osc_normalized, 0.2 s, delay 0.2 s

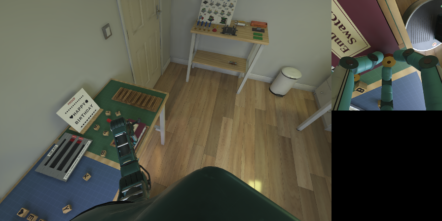R 487 -240 73, -10 8 -99, -77 63 13, 21, tips 0 -15 153, 19 11 153, -17 10 153. Base. Head -52 52. Camera 77 -59 870, 39 -49 -78, -78 -62 0

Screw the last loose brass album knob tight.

[0.000, 0.000, 0.000, -0.003, 0.003, -0.686, 0.95, 0.000, 0.023, -0.010, -0.015, -0.009, -0.007, 0.025, -0.011, -0.015, 0.000, 0.000, 0.000, 0.000, 0.000]
